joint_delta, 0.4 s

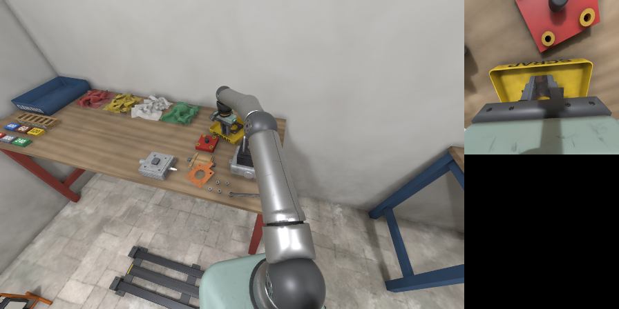R joints 5 68 24 44 -24 71 59, 753 44 21, 0 0 -100, 72 69 0, 23. Torso joints 469. Head -10 48. Camera 10 137 679, 65 -11 -75, -17 -99 0

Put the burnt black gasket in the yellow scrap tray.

R500501498504499494501477 E499500
